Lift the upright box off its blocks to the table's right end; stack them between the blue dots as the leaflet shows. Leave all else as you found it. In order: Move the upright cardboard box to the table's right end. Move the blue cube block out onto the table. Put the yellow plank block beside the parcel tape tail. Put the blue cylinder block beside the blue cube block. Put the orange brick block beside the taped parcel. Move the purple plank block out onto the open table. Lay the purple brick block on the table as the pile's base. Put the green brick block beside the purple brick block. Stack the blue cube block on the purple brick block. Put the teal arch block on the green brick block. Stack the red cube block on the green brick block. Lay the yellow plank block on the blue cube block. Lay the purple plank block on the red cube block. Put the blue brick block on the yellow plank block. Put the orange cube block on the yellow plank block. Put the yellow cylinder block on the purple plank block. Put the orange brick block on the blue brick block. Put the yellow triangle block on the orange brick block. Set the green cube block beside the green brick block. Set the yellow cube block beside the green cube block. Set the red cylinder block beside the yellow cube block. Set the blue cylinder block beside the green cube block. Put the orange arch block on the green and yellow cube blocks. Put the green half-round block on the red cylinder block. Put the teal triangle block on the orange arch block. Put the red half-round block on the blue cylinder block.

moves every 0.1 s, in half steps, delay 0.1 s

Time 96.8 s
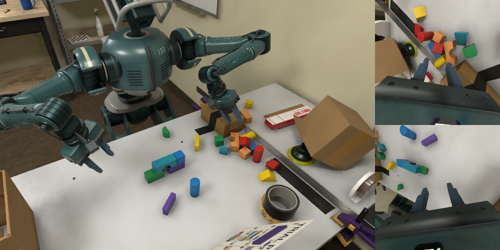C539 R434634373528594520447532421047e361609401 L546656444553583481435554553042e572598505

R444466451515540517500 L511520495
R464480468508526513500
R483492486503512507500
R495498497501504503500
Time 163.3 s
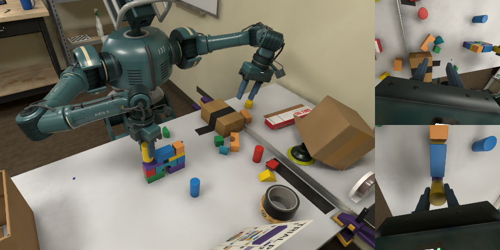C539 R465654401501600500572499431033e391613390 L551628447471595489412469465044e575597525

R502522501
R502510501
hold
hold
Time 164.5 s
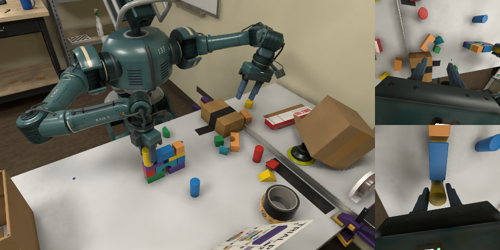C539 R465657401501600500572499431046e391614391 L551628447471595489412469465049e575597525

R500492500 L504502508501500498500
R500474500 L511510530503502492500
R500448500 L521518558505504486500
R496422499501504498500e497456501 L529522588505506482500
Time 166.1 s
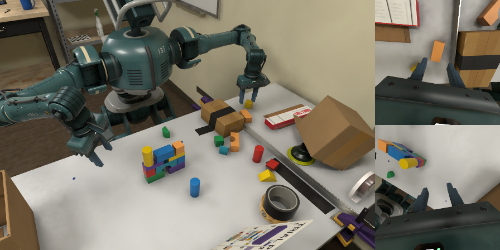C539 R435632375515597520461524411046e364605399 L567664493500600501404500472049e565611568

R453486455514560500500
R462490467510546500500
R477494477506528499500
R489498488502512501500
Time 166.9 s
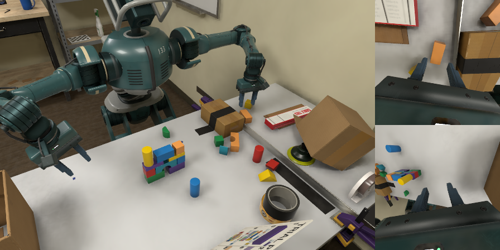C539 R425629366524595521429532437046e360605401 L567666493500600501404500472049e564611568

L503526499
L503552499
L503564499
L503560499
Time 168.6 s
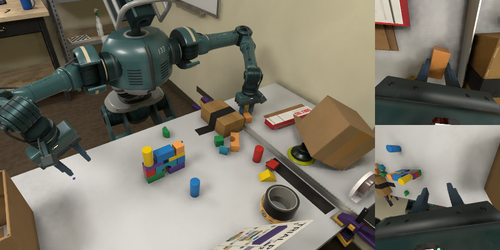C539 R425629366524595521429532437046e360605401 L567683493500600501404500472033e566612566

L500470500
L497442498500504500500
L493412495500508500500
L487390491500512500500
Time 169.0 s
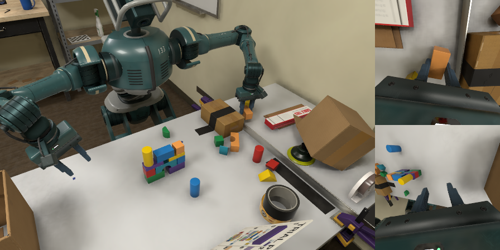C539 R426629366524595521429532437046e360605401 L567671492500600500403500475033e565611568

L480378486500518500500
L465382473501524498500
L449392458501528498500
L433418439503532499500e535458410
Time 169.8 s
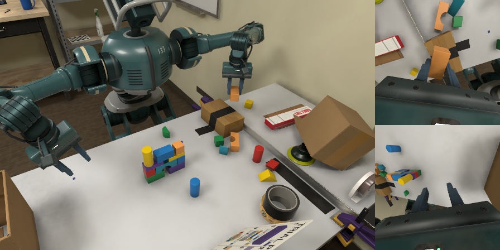C539 R425629366524595521429532437046e360604402 L542639470502600501401502514033e575598535

L402500406501532503500e494464362
L404502407499532502500e479472361
L403502404497532501500e465474361
L403502404499532502500e454482366
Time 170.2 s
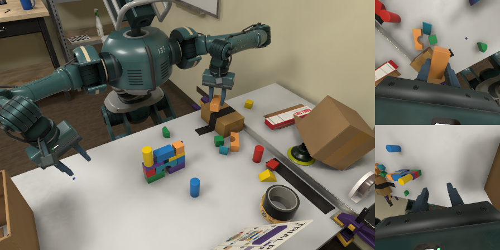C539 R426629366524595521429532437046e360604402 L524639453501600501406501534033e573593513

L403500404499532502500e442486373
L403500404499534502500e432490380
L403500404499534502500e424494389
L403502404499534502500e415498398
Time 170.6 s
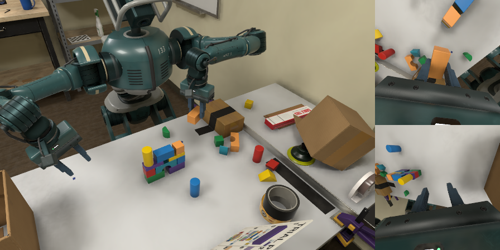C539 R426629366524595521429532437046e360604402 L504639433501600501417500555033e561589487

L403500404497534501500
L407504409497540501500
L414512416499548502500
L437526437499542502500
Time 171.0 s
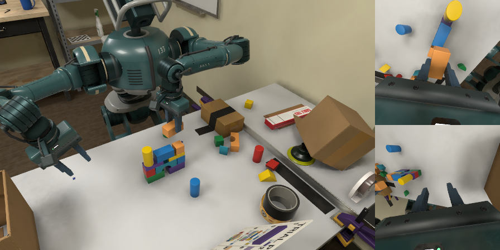C539 R425629366524595521429532437046e360604402 L484639415502600501435500576033e542589467

L468542466499524502500
L492540487e495516494
L501524496499502502500
hold
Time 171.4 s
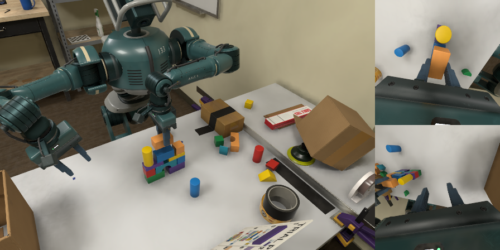C539 R426629366524595521429532437046e360604402 L478646409501600501447500585033e532594460

hold
hold
L501518498499500502500
L501534498498498503500
L501536498
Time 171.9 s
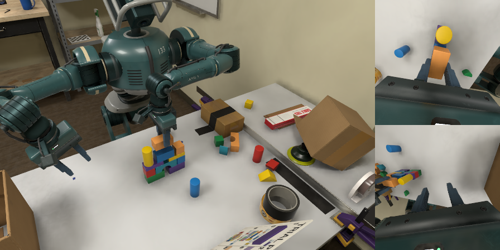C539 R425629366524595521429532437046e360604402 L478649408500600500448500585033e534596460

L500522500
L500510500
L500504500
hold
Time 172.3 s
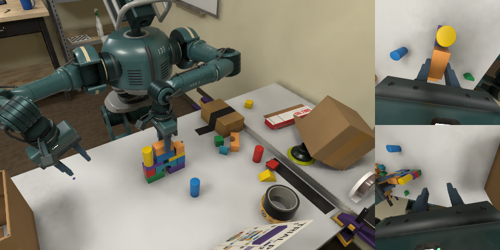C539 R425629366524595521429532437046e360604402 L478653408499600499447500585033e534597460

hold
L500500500
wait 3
L500500500500500500514
L500500500500500500513
hold
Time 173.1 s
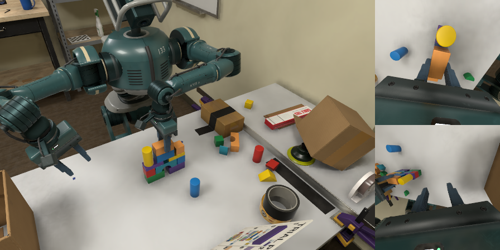C539 R425629366524595521429532437046e360604402 L478653408500600499447500585038e534597460

hold
L500492500
L500470500
L503448499498494499500
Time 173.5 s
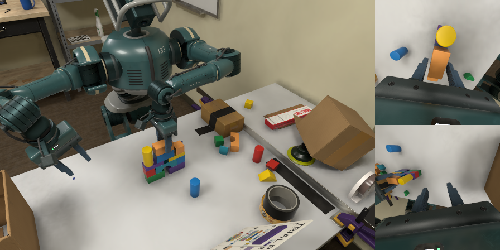C539 R426629366524595521429532437046e360604402 L478652408500600500447500585046e534596460

L511436498496478499500
L526446498494458498500
L545472495492440497500
L565496494492428497500e535482527
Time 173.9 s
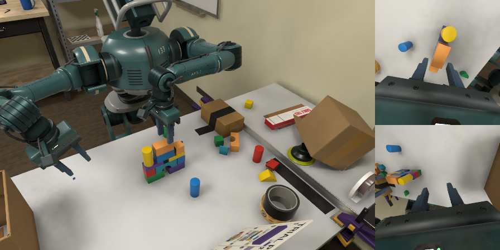C539 R425629366524595521429532437046e360604402 L480641408500600497435503576046e535592461

L582506491490424498500
L596502488490424498500
L604502490490424498500
L610502489490424498500
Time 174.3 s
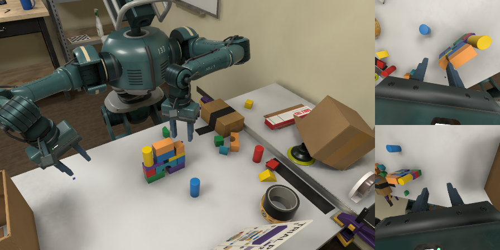C539 R426629366524595521429532437046e360604402 L496641406506599491406508532046e543589468

L612502490490424498500e537494535
L614500489492422497500e529492532
L612500490492424497500
L611500491491424496500
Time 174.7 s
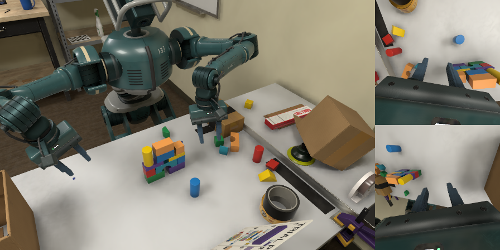C539 R425629366524595521429532437046e360604402 L520641404513599489403510476046e551588475

L613500491490424498500
L611502491490424498500
L608508492491424496500e507504507
L599522493491424496500e503508499
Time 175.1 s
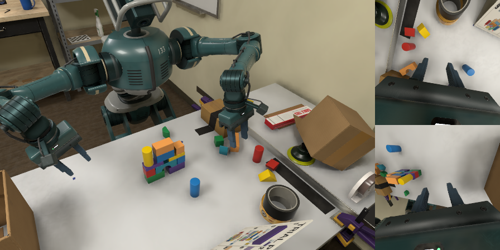C539 R426629366524595521429532437046e360604402 L546642402521598492436508424046e555590479

L588540493491424496500e500522493
L574564495491426496500e499534487
L554590496492436497500e499546484
L536600498494450498500e499552487
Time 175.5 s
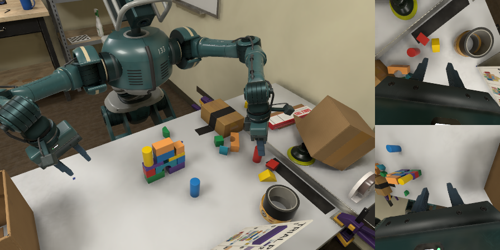C539 R426629366524595521429532437046e360604402 L564652401526597499484503401046e555596476

L523586499496472499500e500542490
L514556500497488498500
L507524500
hold
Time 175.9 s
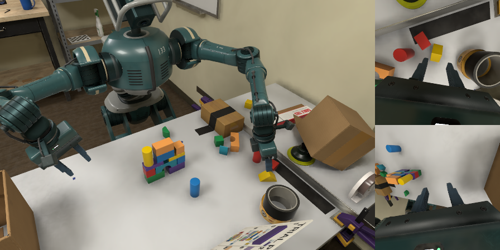C539 R426630366524595521429532437046e360604402 L568666401526596501503500400046e555602475

L500500500
hold
L500502500499500504500
L504508501501500513500
L506512502500502522500
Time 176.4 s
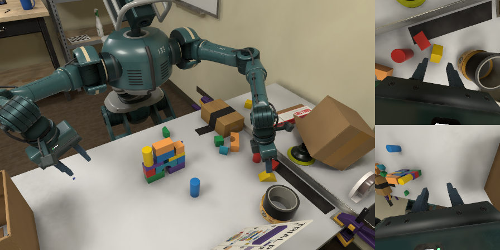C539 R425629366524595521429532437046e360604402 L568668401523597501503500400046e555604475

L508514503499502526500
L508518503498502523500
L508530503501500520500
L504540501500500514500
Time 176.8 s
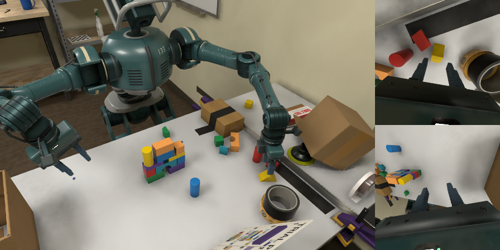C539 R425629366524595521429532437046e360604402 L570672401507600501502500400046e556608475

L502548501499500509500
L500546500
L502540501
L501528498
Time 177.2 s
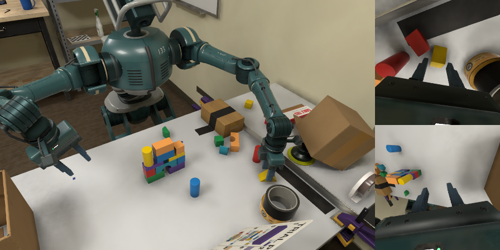C539 R426629366524595521429532437046e360604402 L570682402503600500502500400046e556614475

L500514500
L500504500
hold
hold
L500500500500500500460
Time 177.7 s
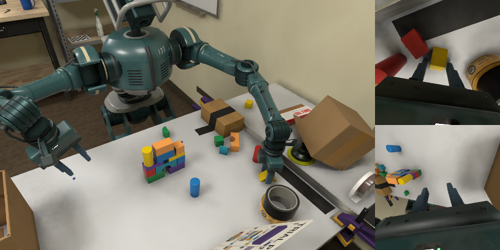C539 R425629366524595521429532437046e360604402 L570684402503600500502500400046e555615475

L500500500500500500460
L500500500500500500460
L500500500500500500465
hold
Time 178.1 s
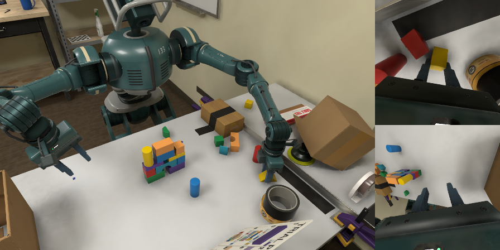C539 R425629366524595521429532437046e360604402 L570684402503600500502500400033e555615475

hold
L500492500
L502474501501500498500
L494454501501506498500
Re500500500 L474436502501522498500e509458508
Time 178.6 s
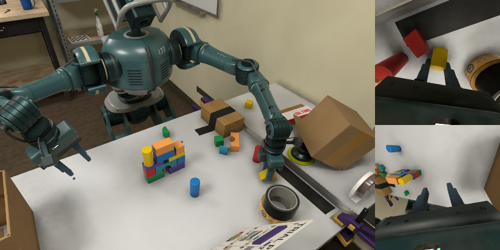C539 R426629366524595521429532437046e360604402 L571680402504600500502500400033e556614475

L450432502502540501500
L428440506502558501500
L414454508502570501500
L407458508502574501500
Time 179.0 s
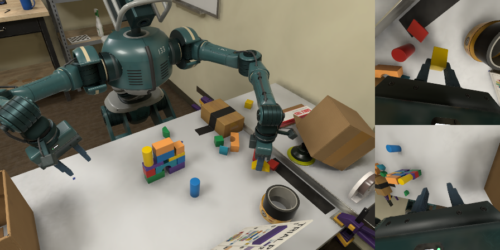C539 R426629366524595521429532437046e360604402 L556666403504600500463501407033e558605478

L408456507502574501500e495474497
L406458506503576502500e488472492
L408458507502576501500e484472484
L407460508502574501500
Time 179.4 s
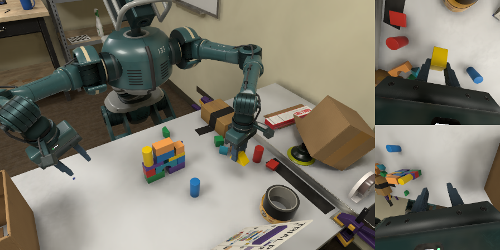C539 R426629366524595521429532437046e360604402 L539659404503600500424502435033e557601478

L408458507502574501500
L408458507502574501500
L408456507503574499500
L408458507502576501500e464476471
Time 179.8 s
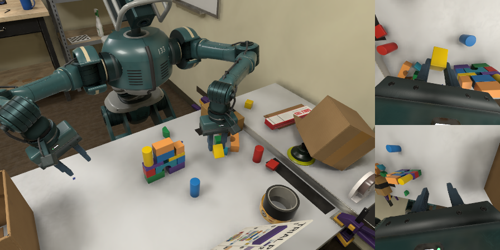C539 R425629366524595521429532437046e360604402 L520650405502600499402502483033e553597474

L406458506502576501500e462476471
L408458507502574501500e459478472
L408458507502574501500e456480472
L408458507502574501500
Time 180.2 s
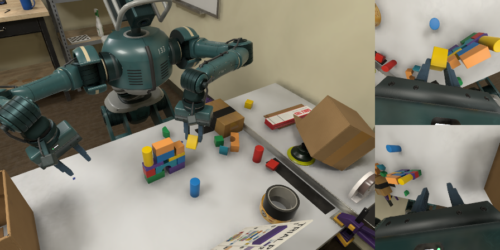C539 R426629366524595521429532437046e360604402 L501641406502600500407502536033e546592468

L411462506502574501500
L411474506502572501500
L426494505502560501500
L453522504502538501500
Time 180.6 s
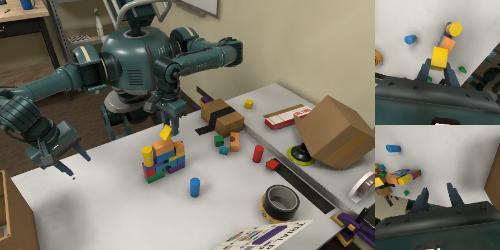C539 R426629366524595521429532437046e360604402 L482634408501600501438500578033e535589462

L480536501502518501500
L494526501
hold
hold
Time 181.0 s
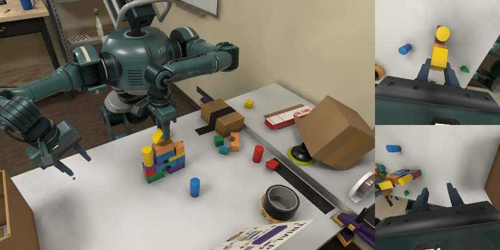C539 R426629366524595521429532437046e360604402 L478639408501600501448499585033e532592460

hold
L501518498499498497500
L503534499e499508497
L503536499
L503522499
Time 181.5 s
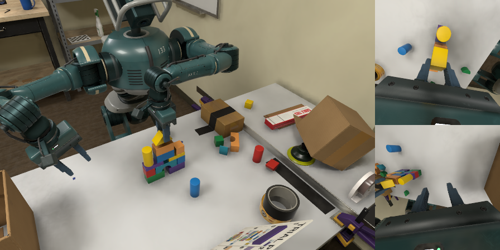C539 R425629366524595521429532437046e360604402 L478643408502600501447500585033e532593459

L500510500501500498500
L500506500
hold
hold
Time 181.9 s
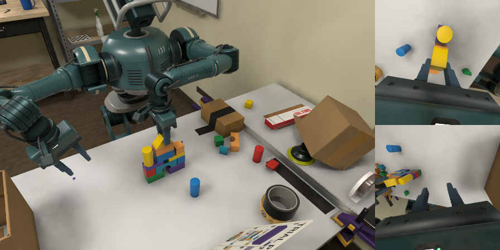C539 R425629366524595521429532437046e360604402 L478645408502600501447500585033e532594459

L500500500500500500500
hold
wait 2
L500502500500500500517
hold
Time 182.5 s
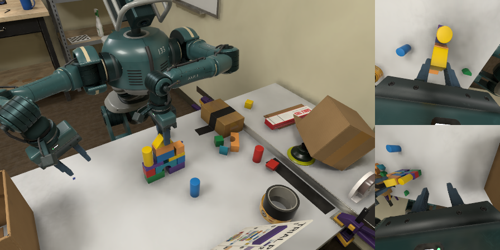C539 R425629366524595521429532437046e360604402 L478645408502600501447500585033e532594459

hold
hold
L500498500
L500482500501500498500
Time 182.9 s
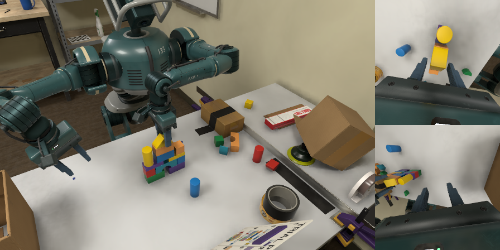C539 R425629366524595521429532437046e360604402 L478645408502600501447500585050e532594459

L502464501501498498500
L514450512500490500500
L533448526500478500500
L561478545500462500500
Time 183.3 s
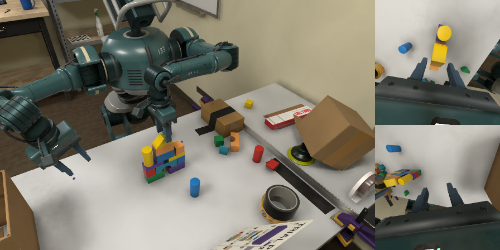C539 R425629366524595521429532437046e360604402 L480637410502600501443500582050e534590462

L582518561500448500500e587500558
L593544569500440500500
L596548572500438500500
L595550573500438500500
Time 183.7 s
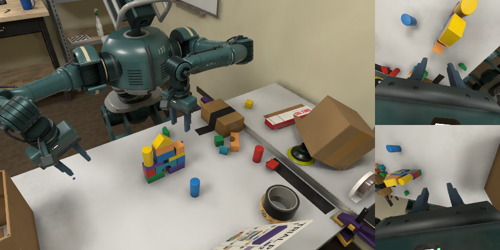C539 R426629366524595521429532437046e360604402 L497641422502600501417501555050e553592475

L594548572500438500500
L595548570500438500500e567518597
L593550569500438500500
L587554565500442500500
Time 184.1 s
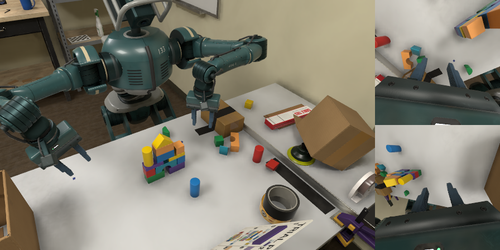C539 R426629366524595521429532437046e360604402 L514650435501600501402501519050e565596490

L577562558500450500500
L551560538501466498500
L525552520501484498500
L508534506
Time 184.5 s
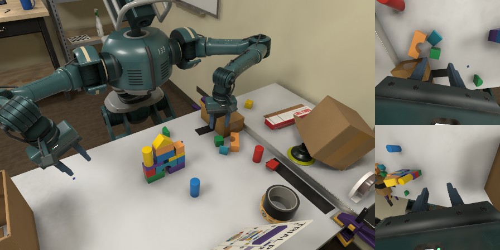C539 R426629366524595521429532437046e360604402 L530663447501600501401501483050e573604508

hold
L500502500500500500500
hold
hold
L499518497
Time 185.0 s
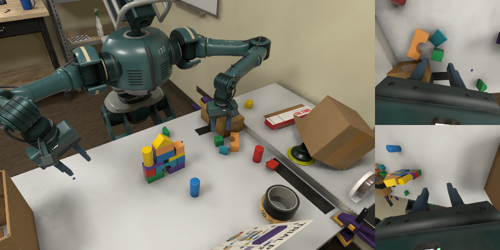C539 R425629366524595521429532437046e360604402 L531666447501600501402501482050e573604509

L501544496501502503500
L501560498
L500562500499502502500e501522498
L498550499
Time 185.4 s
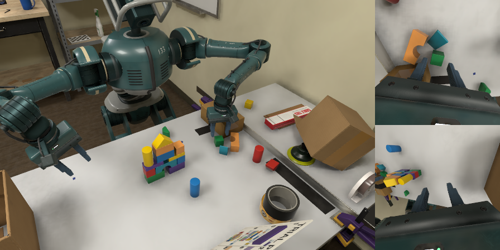C539 R426629366524595521429532437046e360604402 L531674447500600502401500483050e574608508

L500538500
L500522500
L500508500
hold
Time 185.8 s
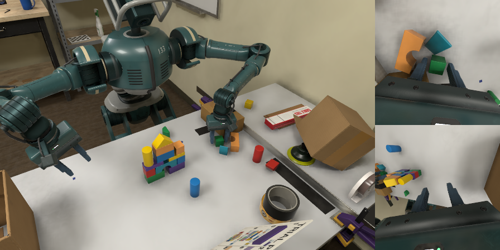C539 R426629366524595521429532437046e360604402 L531682447500600501401500484050e573611507

hold
L500500500500500500460
L500500500500500500460
L500500500500500500460
L500500500500500500461
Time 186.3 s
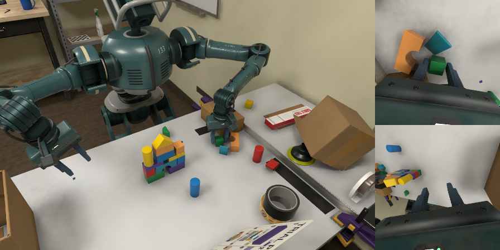C539 R425629366524595521429532437046e360604402 L531682447500600501401500484034e573611507

hold
hold
L500492500
L500472500
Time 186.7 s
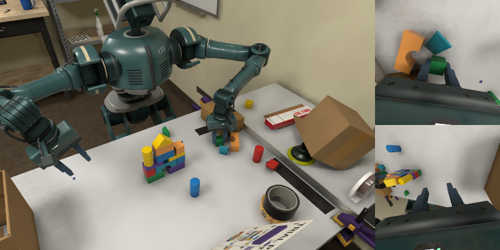C539 R425629366524595521429532437046e360604402 L531682447500600501401500484033e573611507

L500444500
L497412501
L493388500503498499500e497448501
L488372496501496498500e492438494
